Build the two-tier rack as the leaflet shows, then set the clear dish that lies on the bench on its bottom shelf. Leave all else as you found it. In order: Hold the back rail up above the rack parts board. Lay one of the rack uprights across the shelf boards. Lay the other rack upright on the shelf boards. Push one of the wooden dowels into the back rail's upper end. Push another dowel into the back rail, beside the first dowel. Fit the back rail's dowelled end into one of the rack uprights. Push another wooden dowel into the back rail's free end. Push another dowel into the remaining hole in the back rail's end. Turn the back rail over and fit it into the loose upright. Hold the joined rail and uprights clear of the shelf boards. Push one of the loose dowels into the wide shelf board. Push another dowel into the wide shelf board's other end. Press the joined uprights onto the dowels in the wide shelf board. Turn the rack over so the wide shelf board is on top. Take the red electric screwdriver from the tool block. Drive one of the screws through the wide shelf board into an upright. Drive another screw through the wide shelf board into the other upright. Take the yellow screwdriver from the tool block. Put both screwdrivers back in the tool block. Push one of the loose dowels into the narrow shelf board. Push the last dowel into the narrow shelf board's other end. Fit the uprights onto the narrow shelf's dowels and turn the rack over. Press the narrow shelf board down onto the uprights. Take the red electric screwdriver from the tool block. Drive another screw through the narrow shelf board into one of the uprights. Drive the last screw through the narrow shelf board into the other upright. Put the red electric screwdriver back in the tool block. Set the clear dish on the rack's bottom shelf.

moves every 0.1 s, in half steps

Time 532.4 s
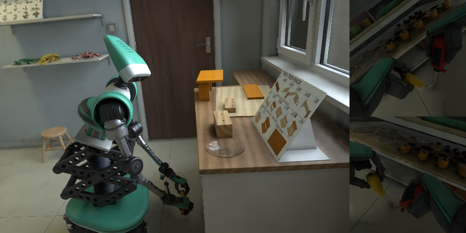C520 R493775588502590543600494507027t496524621i521558623m505574625r488577621l472570609e432663539 L494772613511597480404516524016t515470624i524436626m505442624r490457556l478458550e419663653

hold
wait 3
B496501500
B485505500
B470511500
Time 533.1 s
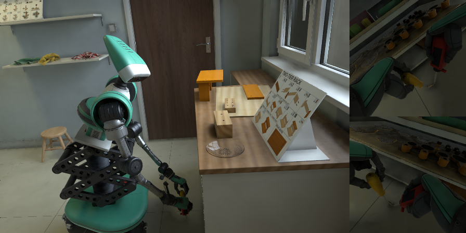C520 R491775588502590544600495507027t496525621i521558623m505574625r488577621l472570609e429663539 L491772614511597480404516524016t515470624i524436626m505442624r490457556l478458550e416663653

B458515500
B454516500
B459515500
Rt515544481i499494497r498493499 B469511500
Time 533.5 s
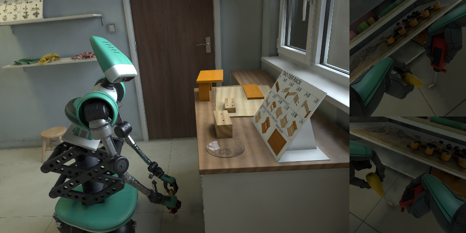C520 R472774593502590543600494507027t496524621i521558623m505574625r488577621l472570609e411663544 L472771619512597480404516524016t515470624i524436626m505442624r490457556l478458550e398663658

B484506500
hold
hold
hold
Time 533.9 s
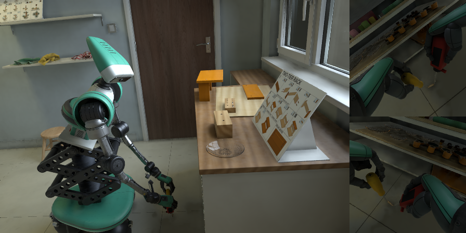C520 R468775594502590543600495507027t497525622i521559622m505574625r486577621l472569609e407663545 L469772620511597480404516524016t515470624i524436626m505442624r490457556l478458550e394663659

hold
hold
hold
hold
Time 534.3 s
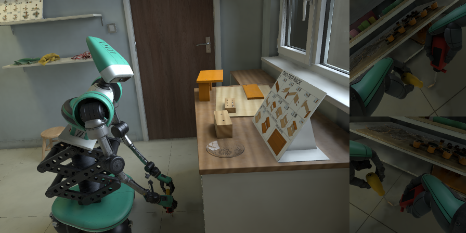C520 R468775594502590543600494507027t497525622i521559622m505574625r486577621l472569609e407663545 L468772620511597480404516524016t515470624i524436626m505442624r490457556l478458550e393663659

hold
R500500500 L500500500
R500502500 L500504500
R500504500 L499504498
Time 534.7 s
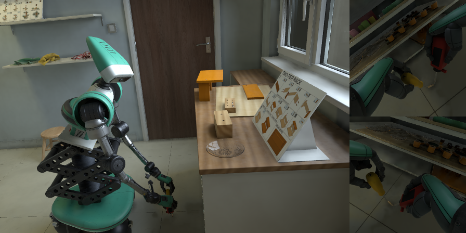C520 R468775594502590543600494507027t497525622i521559622m505574625r486577621l472569609e408663546 L469772620511597480404516524016t515470624i524436626m505442624r490457556l478458550e394663659

R499504498 L499504498
R500504500 L499504498
R501502502 L500504500
L500502500
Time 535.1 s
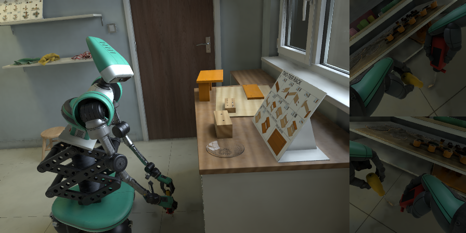C520 R468776594502590544600494507027t497525622i521559622m505574625r486577621l472569609e410662548 L468773620511597480404516524016t515470624i524436626m505442624r490457556l478458550e396663658

R499500498
hold
Rt512544481i499493498r500493499l506499499
hold
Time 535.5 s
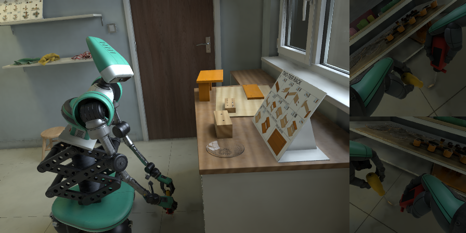C520 R468777594502590543600494507027t497525622i522559622m505574625r486577621l472569609e410662548 L468774620511597480404516524016t515470624i524436626m505442624r490457556l478458550e396663658

hold
hold
L500498503
L501500504
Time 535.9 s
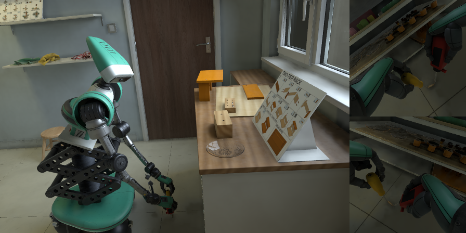C520 R468777594502590543600494507027t496525621i522558623m505574625r487577622l472569609e410662548 L468774620511597480404516524016t515470624i524436626m505442624r490457556l478458550e396663658

L502500506
L502498506
hold
hold
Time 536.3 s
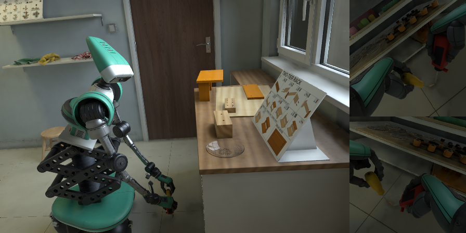C520 R468776594502590544600494507027t496525621i522558623m505574625r487577622l472569609e410662548 L469774621511597480404516524016t515470624i524436626m505442624r490457556l478458550e397663659

hold
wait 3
L500498503
L503498503
hold
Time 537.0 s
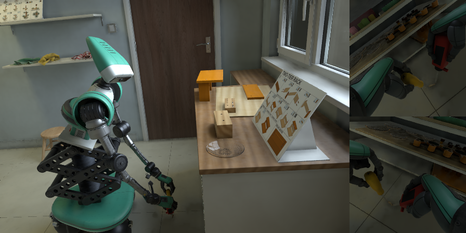C520 R468776594502590544600494507027t496525621i522558623m505574625r487577622l472569609e410662548 L469774621511597479404516524016t515470624i524436626m505442624r490457556l478458550e397663659

L504498499
hold
L502498499
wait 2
L500498497
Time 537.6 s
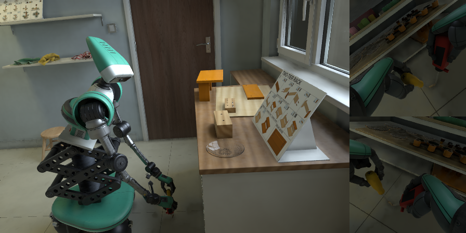C520 R468776594502590544600494507027t496525621i522558623m505574625r487577622l472569609e410662548 L469774621511597479404516524016t515470624i524436626m505442624r490457556l478458550e397663659

L499498496
L499500496
L499500496
L499498496
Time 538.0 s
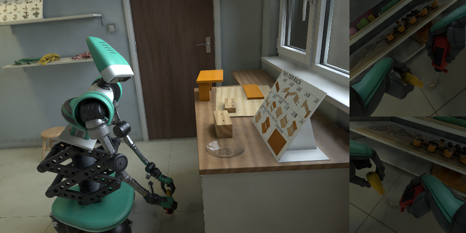C520 R468776594502590543600494507027t496525621i522558623m505574625r487577622l472569609e410662548 L469774620511597480404516524016t515470624i524436626m505442624r490457556l478458550e397663658

L497498497
L499498496
hold
L499500498
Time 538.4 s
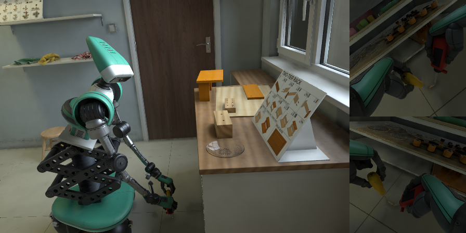C520 R468777594502590543600494507027t496525621i522558623m505574625r487577622l472569609e410662548 L469773620511597480404516524016t515470624i524436626m505442624r490457556l478458550e397663658

hold
L500498500
hold
hold
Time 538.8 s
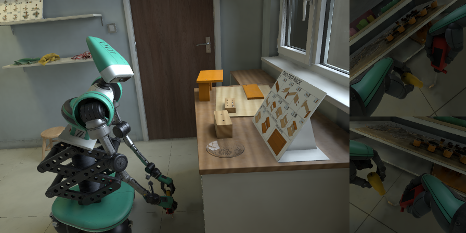C520 R468777594502590543600494507027t496525621i522558623m505574625r487577622l472569609e410662548 L469774620511597480404516524016t515470624i524436626m505442624r490457556l478458550e397663657

hold
hold
hold
R501498502
hold
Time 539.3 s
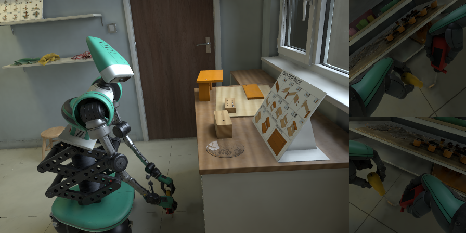C520 R468777594502590543600494507027t496525621i522558623m505574625r487577622l472569609e411662548 L469774620511597480404516524016t515470624i524436626m505442624r490457556l478458550e397663658

hold
hold
R500496500 L500496500497500500500
R500494500 L500494500496500501500
R500494500 L500494500
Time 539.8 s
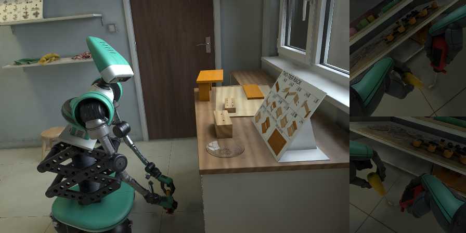C520 R468776594502590543600494507027t496525621i522558623m505574625r487577622l472569609e410662548 L469773620511597479404516524016t515470624i524436626m505442624r490457556l478458550e397663659

R500494500 L500494497
R500492500 L499494498497500500500
R500492500 L500494500
R500494500 L500494500
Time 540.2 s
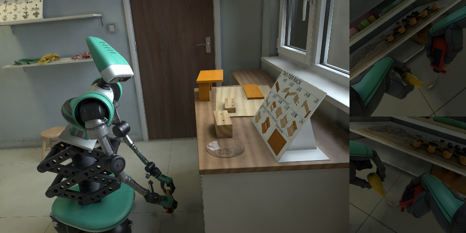C520 R468775594502590543600494507027t496525621i522558623m505574625r487577622l472569609e408663546 L469772620511597477404516524016t515470624i524436626m504442624r490457556l478458550e396663660

R500494500 L500494500
R500492500 L500494500497500500500
R500492500 L500494500
R500492500 L502492499
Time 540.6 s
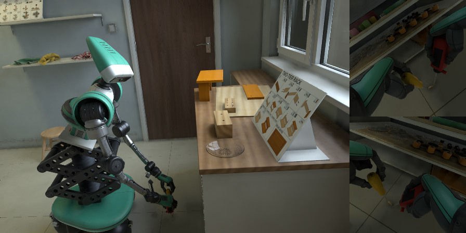C520 R468774594502590543600494507027t496525621i522558623m505574625r487577622l472569609e406663545 L469771620511597477404517524016t515470624i524436626m504442624r490457556l478458550e395663661

L500494500498500501500
hold
R501496502 L499498498
hold
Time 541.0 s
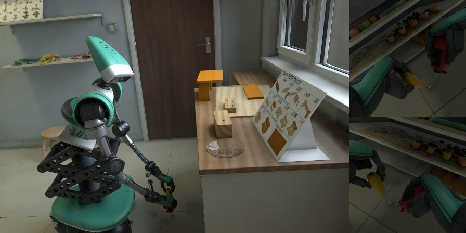C520 R468774594502590543600494507027t496525621i522558623m505574625r487577622l472569609e405663544 L469771620511597476404516523016t515470624i524436626m504442624r490457556l478458550e394663661

hold
hold
hold
L500498500
hold
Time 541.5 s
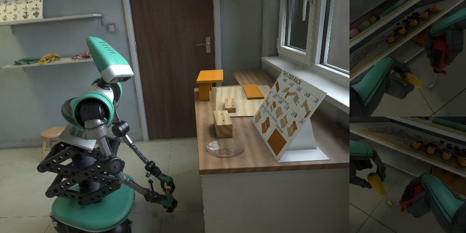C520 R468774594502590543600494507027t496525621i522558623m505574625r487577622l472569609e405663544 L469771620511597477404516524016t515470624i524436626m504442624r490457556l478458550e394663661

hold
R498486501 L500488500497500500500
R498474501 L500474500496500501500
R500460500 L498462501
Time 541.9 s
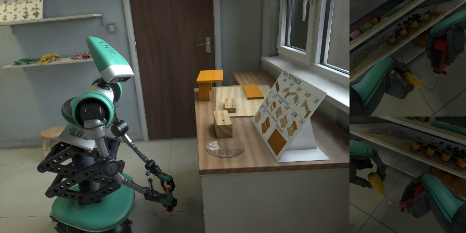C520 R468770595502590543600495507027t496525621i522558623m505574625r487577622l472569609e401663542 L469767620510596475404516523016t515470624i524436626m504442624r490457556l478458550e392663664

R501450502 L500452500
R500444500 L500444500
R500440500 L500440500
R500438500 L502438499497500500500
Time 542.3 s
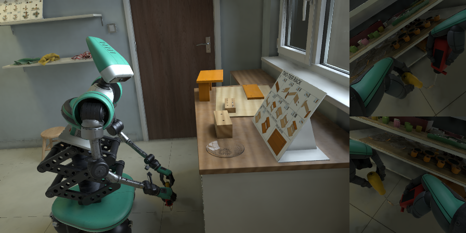C520 R468759594502590543600494507027t496525621i522558623m505574625r487577622l472569609e389663539 L469756620510596475404516523016t515470624i524436626m504442624r490457556l478458550e383662669

R501436502 L502440499
R504438502 L503440500
R507438502t512544481r500492498 L503440500
R507438502 L508440501
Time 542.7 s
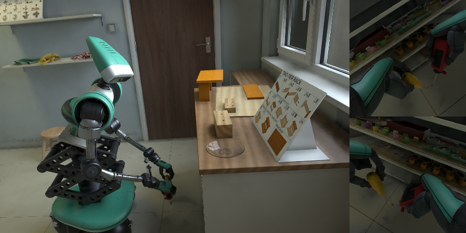C520 R469746594502590543600494506027t496525621i522558623m505574625r487577621l472569609e380662538 L470743620510596475404516523016t515470624i524436626m504442624r490457556l478458550e376661674

R507438502 L510440500
R510438502 L510440500
R511440504e494496479 L510440500497500500500
R513440503e505496465 L513440500
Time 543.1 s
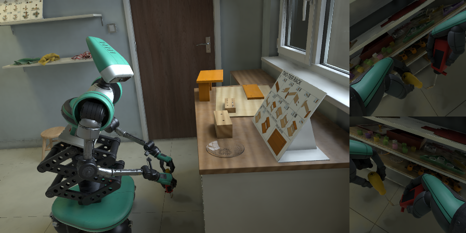C520 R471733595502590543600494506027t496525621i522558623m505574625r487577621l472570609e376661537 L472730620510596474404517523016t515470624i524436626m504442624r490457556l478458550e374660677

R514440502e513496459 L514442502
R515438503e514498463 L514442502
R515440503 L514440502
R515440503 L516440500
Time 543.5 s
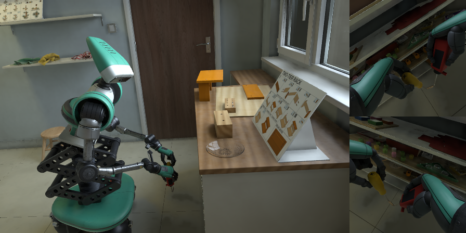C520 R474721595502590543600495506027t496525621i522558623m505574625r487577621l472570609e377660530 L475718620510596474404517523016t515470624i524436626m504442624r490457556l478458550e374659680

R517438502 L516440500
R516440500 L514442502t507456476m501514494
R516440500 L514440502
R514440502 L516440500497500500500
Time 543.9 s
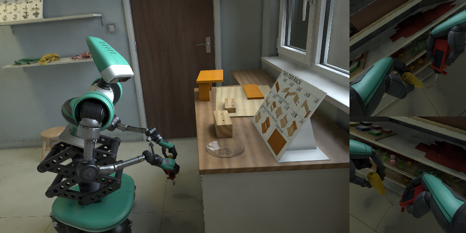C520 R477708595502590543600494506027t496525621i522558623m505574625r487577621l472570609e379660529 L478705621510596474404517523016t516470624i525436626m505442624r490457556l478458550e376658682

R514438504 L514440499
R513438503 L513440500
R513438503 L513440500
R513438503 L510440500
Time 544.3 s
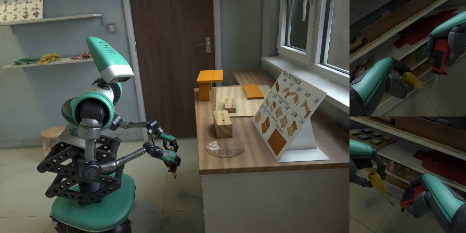C520 R480696595502590543600494506027t496525621i522558623m505574625r487577621l472570609e381661529 L481693621511596474404517523016t516470624i525436626m506442624r490457556l478458550e379658683

R513438503 L510440500497500503500
R511438501 L511440501t506456476m500513494
R511438501 L510440500
R511438501 L510440500
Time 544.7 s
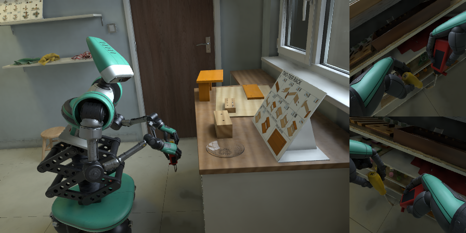C520 R482683595502590543600494506027t496525621i522558623m505574625r487577621l472570609e385662530 L483680621510596473404516523016t516470624i525436626m506442624r490457556l478458550e384658684

R511438501 L510440500497500500500
R510438502 L508440501
R508440504 L508440501
R510444502 L509444498
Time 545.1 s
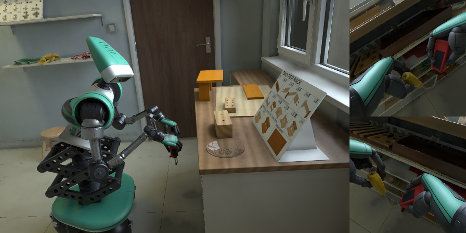C520 R484671596502590543600494506027t496525621i522558623m505574625r487577621l472570609e391663532 L485668621510596473404517523016t516470624i525436626m506442624r490457556l478458550e390658684

R510450502e532500502 L507452499
R507458502e532498495 L506460501
R504466502e528496490 L504468499
R503480500e517498492 L502482499
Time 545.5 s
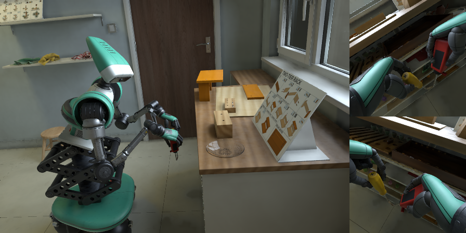C520 R486663596502590543600494507027t496525621i522558623m505574625r487577621l472570609e398662532 L486660621510596473404517523016t516470624i525436626m506442624r490457556l478458550e395657683

hold
L499500498496500501500
hold
hold
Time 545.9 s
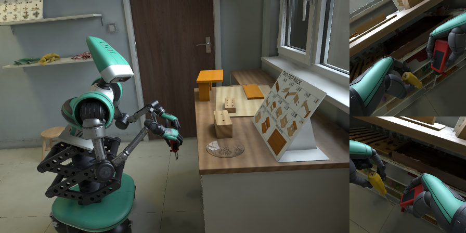C520 R486663596502590543600495507027t496525621i522558623m505574625r487577621l472570609e398662531 L486660621510595472404517522016t516470624i525436626m506442624r490457556l478458550e395658683

hold
hold
R501486502 L500486500
R501474502 L500474500
R501460502 L503462500
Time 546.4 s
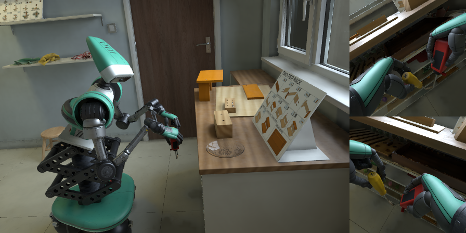C520 R486660596502590543600495507027t496525621i522558623m505574625r487577621l472570609e400662532 L486657621510595472404517522016t516470624i525436626m506442624r490457556l478458550e397657683

R501452502 L503454500
R503444500e543494496 L502446499
R504442502e554488485 L502444499
R504440502e553488493 L504442499
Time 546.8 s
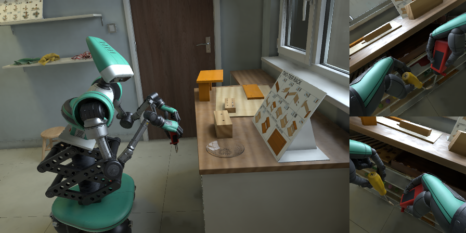C520 R487649596502590543600494507027t496525621i522558623m505574625r487577621l472570609e409661531 L487646621510595472404517522016t516470624i525436626m506442624r490457556l478458550e404656682

R503440500 L504442499
R503440500 L502444499
R503440500 L502444499
R503440500e553482506 L503444500
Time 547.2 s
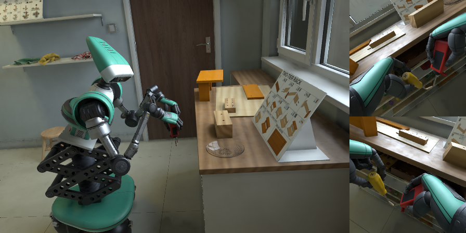C520 R487637596502590543600494506027t496525621i522558623m505574625r487577621l472570609e419659534 L488634621510596472404517523016t516470624i525436626m506442624r490457556l478458550e413653681

R503440500e558476492 L503442500
R503442500e556474499 L502442499
R503442500e550476511 L502442499
R501440502e552472507 L502444499
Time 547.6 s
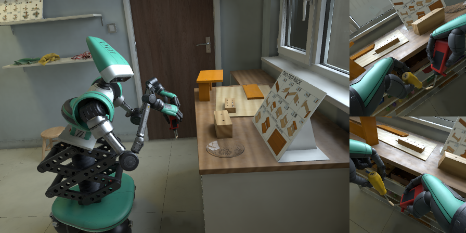C520 R488626596502590543600494507027t496525621i522558623m505574625r487577621l472570609e431653534 L488622622510596472404517523016t516470624i525436626m506442624r490457556l478458550e424649678

R501440502e555464495 L502444499
R501440502e554458487 L500442500e543462506
R502440499e553456486 L499442498e545454521
R500440500e551454487 L499442498t505456476e541450526
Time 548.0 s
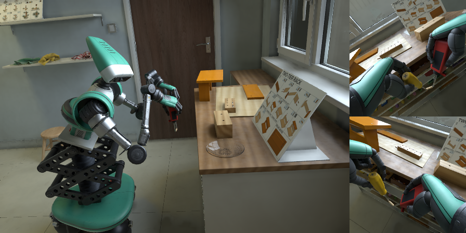C520 R488613596502591542600494507027t496525621i522558623m505574625r487577621l472570609e442644532 L488611622510596473404516523016t516470624i525436626m506442624r490457556l478458550e433641679

R500442500e547452488 L499444498e539450523
R500442500e544448488 L500442500e535446521
R498440501e540446486 L497442500e530446522
R498440501e538444487 L497442500e528444521
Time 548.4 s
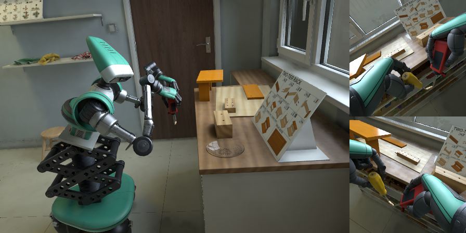C520 R488602596502591542600494507027t496525621i522558623m505574625r487577621l472570609e452633530 L488599622510596473404516523016t515470624i525436626m506441624r490457556l478458550e441629684

R500440500504500499500e534444488 L499442498e525444518
R499442498e529446492 L499442498e522442518
R499442498e528444493 L499442498e518442519
R500440500e525440490 L500442500e514442517
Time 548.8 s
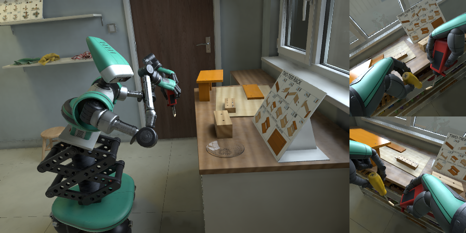C520 R488590596502590543600495507027t496525621i522558623m505574625r487577621l472570609e459621527 L488587622510596473404516523016t515470624i525436626m506441624r490457556l478458550e446616688

R501440502e522440490 L500442500e511442517
R504442502e518442493 L504442499494502499500e510442515
R508444501e516446497 L507444499e506442513
R518448501e512446493 L517450502497500500500e504444512
